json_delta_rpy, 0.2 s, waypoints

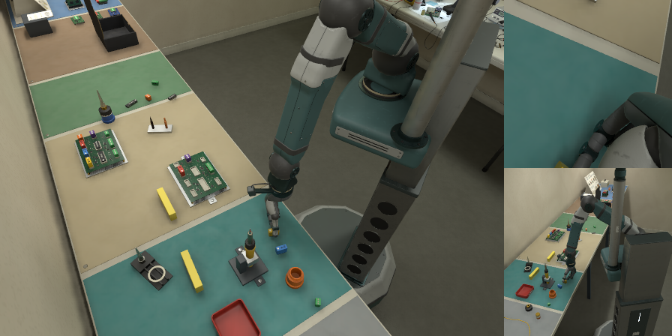R 163 430 12, -38 47 -80, 50 -62 -60, 9, tips 18 14 125, 20 37 110, 6 40 64. Base. Camera -47 902 849, 35 -57 -75, -85 -53 1

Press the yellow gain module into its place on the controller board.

{"arm": {"position": {"x": -4.5, "y": -0.4, "z": -2.0}, "rotation": {"roll": 0.0, "pitch": 0.0, "yaw": -15.0}, "grip": 0.00, "thumb": {"thumb_x": 0.1, "thumb_y": 4.0, "thumb_z": -0.4}, "index": {"index_x": 0.0, "index_y": 0.0, "index_z": -0.6}, "middle": {"middle_x": 0.0, "middle_y": 0.0, "middle_z": -0.1}}}
